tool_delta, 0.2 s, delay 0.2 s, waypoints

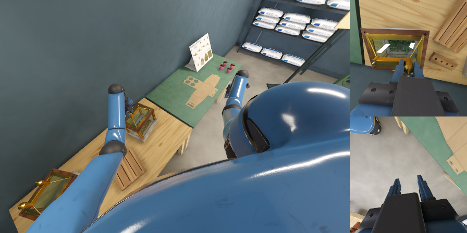R 421 712 615, 0 100 0, -28 0 96, 46. L -310 675 449, 0 100 0, -56 0 -83, 26. Base. Camera 957, 0 84 54, 100 0 0

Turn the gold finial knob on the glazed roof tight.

R500500500500500501500 L501500500500500556474 B500500499
